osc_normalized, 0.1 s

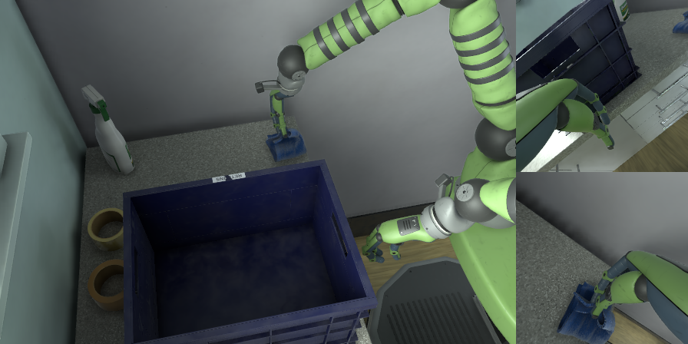R 556 -455 967, -2 34 -94, 6 -94 -34, 3, tips 14 27 147, 23 43 144, 6 47 143. L 419 -20 994, 0 0 -100, -98 18 0, 21, tips 15 -23 147, 23 -59 144, 6 -59 143. Camera 765 387 1885, -10 -61 -79, -98 19 -3

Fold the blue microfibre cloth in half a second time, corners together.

[-0.001, -0.044, -0.016, 0.000, 0.001, 0.021, 1.00, 0.000, 0.000, 0.000, 0.000, 0.000, 0.000, 0.000, 0.000, 0.000, 0.000, 0.000, 0.000, 0.000, 0.000, 0.000, 0.64, 0.000, 0.000, 0.000, 0.000, 0.000, 0.000, 0.000, 0.000, 0.000]
